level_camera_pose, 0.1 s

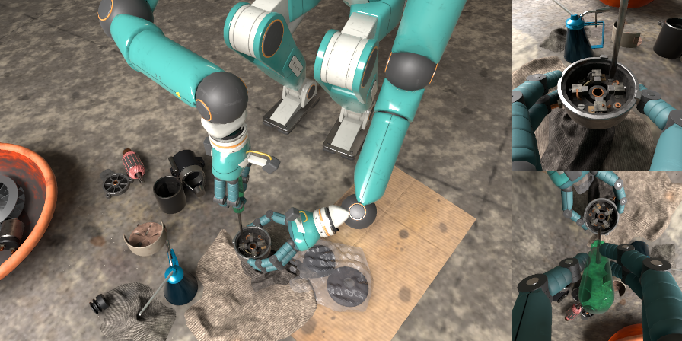R -55 592 426, 2 100 3, -36 3 -93, 12, tips 0 -16 145, 12 11 146, -12 16 145. L -31 768 411, -92 39 -10, -9 3 100, 73, tips 0 47 145, 12 -43 147, -12 -43 146. Camera 846, -3 78 63, 100 4 0
R486648356502600503464503407012t500500500i500500500m500500500 L492692353408539490491503600073t500500500i500500500m500500500

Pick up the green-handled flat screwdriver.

R483647356509600503458507410000t500528485i500483493m500473486 L493692353408539490491503600058t500466493i500531494m500527495
